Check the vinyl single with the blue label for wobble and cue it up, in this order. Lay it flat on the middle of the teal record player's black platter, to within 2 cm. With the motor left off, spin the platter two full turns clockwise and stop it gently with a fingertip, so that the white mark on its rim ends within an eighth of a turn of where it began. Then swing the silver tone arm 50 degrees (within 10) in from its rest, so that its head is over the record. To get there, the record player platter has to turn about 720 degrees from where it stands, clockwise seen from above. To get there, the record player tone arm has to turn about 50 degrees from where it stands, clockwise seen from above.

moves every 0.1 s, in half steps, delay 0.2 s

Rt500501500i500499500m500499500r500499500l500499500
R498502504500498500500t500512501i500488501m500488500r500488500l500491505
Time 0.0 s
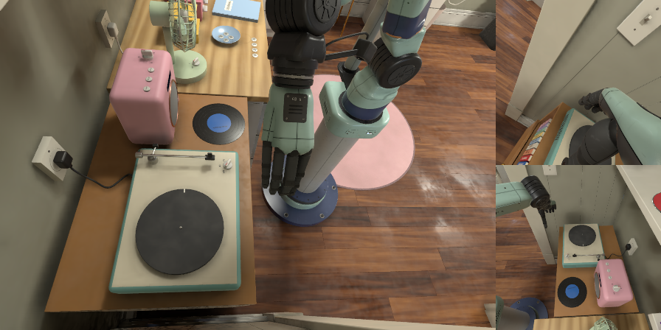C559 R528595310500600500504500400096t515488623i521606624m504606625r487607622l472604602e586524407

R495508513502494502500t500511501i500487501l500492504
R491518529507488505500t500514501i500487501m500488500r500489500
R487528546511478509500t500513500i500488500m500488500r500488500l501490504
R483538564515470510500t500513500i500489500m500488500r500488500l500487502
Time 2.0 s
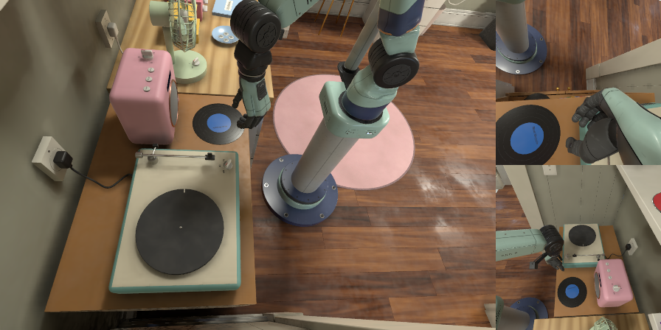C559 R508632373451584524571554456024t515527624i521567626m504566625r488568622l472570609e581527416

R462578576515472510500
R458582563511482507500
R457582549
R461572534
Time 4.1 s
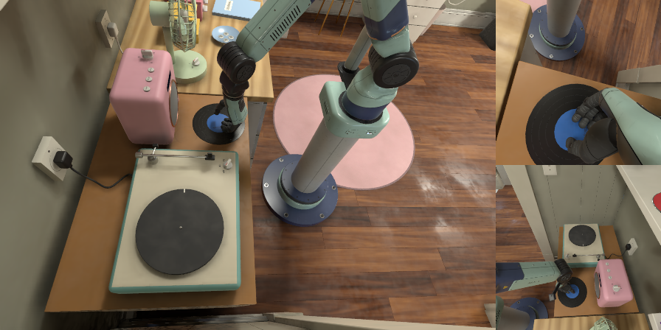C559 R497661388443579521574561472023t515527625i521566625m504564625r488568622l472570609e563537418

Rm500505502
R500504500i500501500m500506502
R506504501
R516502502m499507502
R534502502
R553502502m499508502
R562502501m500508502
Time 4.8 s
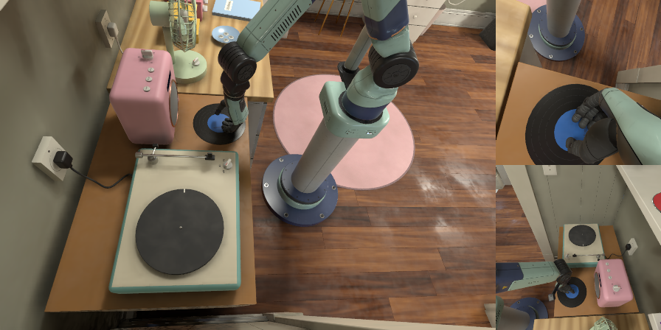C559 R500661389442579521574562472024t515527625i521567625m504565625r488568622l472570609e564537418

R567502503m500508502e532478503
R557504502m500508502
R544504501m500508502
R528504501
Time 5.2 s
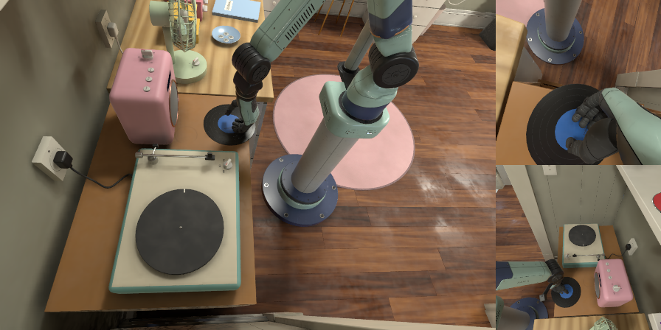C559 R508661389442579522573562472024t515527625i521567625m504565625r488568622l472570609e570533419

Rm500509502
hold
hold
hold
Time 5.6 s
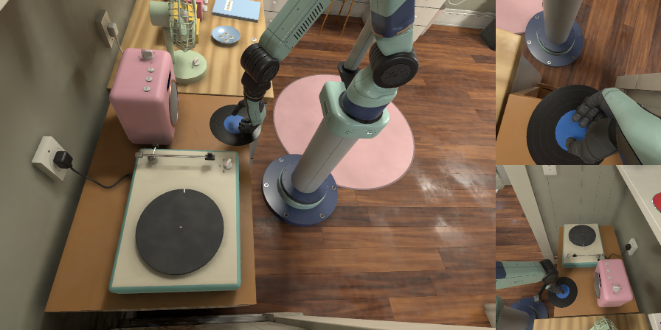C559 R512661389442579521573562472024t515527625i521567625m504566625r488568622l472570609e571532419

R504490500505500508500
R508476497508500517500
R521474492508500521500m501508501
R535478484508498521500m501501500
R559486472508498521500m500495499
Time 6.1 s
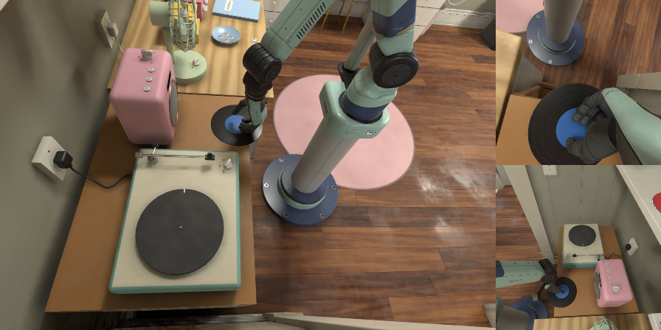C559 R512659389439575523570566473028t515527625i521567625m504573627r488568622l472570609e576529416

R578490461511500525500m500493499
R590498458515500531500
R590508460518498534500m500497499
R583522465520496536500
